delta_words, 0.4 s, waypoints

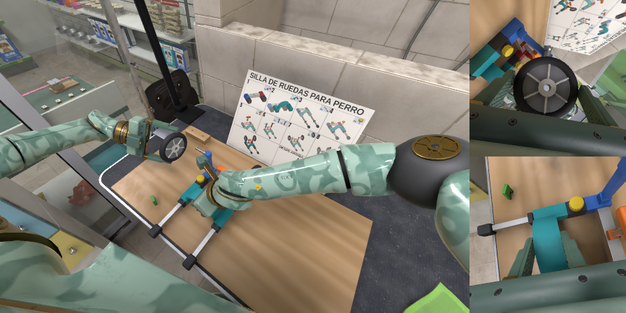R -97 511 272, -48 80 35, 58 0 81, 39. L -195 436 407, 95 28 -11, 30 -87 39, 98. Base. Head 22 50. Camera 599, 0 77 64, 100 0 0

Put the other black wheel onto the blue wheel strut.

R right 0 tipaway 0 close 10 L right 35 down 38 away 43 ccw 2 close 10 B500500500 E499500
